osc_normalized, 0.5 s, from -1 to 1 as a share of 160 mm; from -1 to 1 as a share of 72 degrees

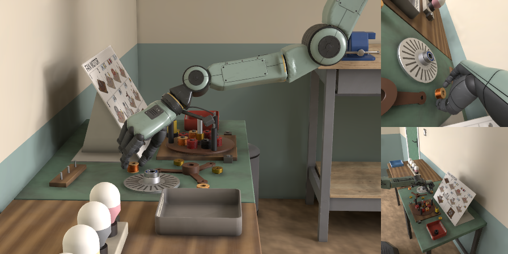R 732 115 26, 40 -18 -90, 64 76 13, 23, tips 19 27 148, 20 85 150, 8 52 90, -13 49 79. Base. Camera 529 1663 511, 4 -97 -25, -100 -4 -1

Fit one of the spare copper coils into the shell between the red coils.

[0.001, 0.000, -0.019, 0.000, 0.000, 0.000, 0.74, -0.001, 0.032, 0.000, 0.006, -0.035, 0.000, 0.000, 0.000, 0.000, 0.000, 0.000, 0.000, 0.000, 0.000, 0.000]
